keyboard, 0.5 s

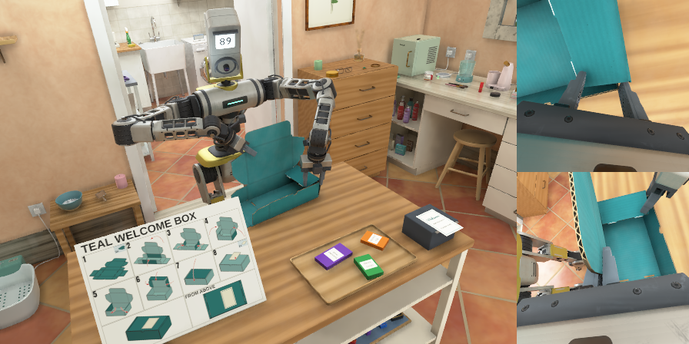R -61 595 1200, 62 70 36, 53 -4 -85, 3. L 167 722 1171, -6 98 19, 100 4 8, 51. Base. Camera 800, -3 49 87, 100 6 0

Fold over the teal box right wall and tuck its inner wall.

R> x2 L> d2 f1 w12 k10 e29 j6
